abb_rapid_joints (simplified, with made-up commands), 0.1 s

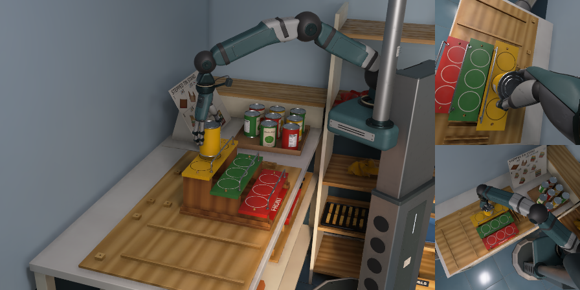R joints -58 52 62 66 -31, 381 501 273, -1 -60 -80, 1 80 -60, 84, tips 18 33 127, 24 131 110, 4 133 117. Torso joints 805. Base. Camera -896 1641 969, 68 -61 -41, -67 -75 1
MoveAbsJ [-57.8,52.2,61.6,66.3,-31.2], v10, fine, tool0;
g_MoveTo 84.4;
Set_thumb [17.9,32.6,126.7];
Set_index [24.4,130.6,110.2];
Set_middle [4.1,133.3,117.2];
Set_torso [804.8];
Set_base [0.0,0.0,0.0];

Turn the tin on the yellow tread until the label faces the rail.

MoveAbsJ [-57.6,51.6,62.5,66.0,-21.9], v40, fine, tool0;
g_MoveTo 69.1;
Set_thumb [20.4,59.2,118.3];
Set_index [22.9,119.9,117.2];
Set_middle [4.0,133.1,117.3];
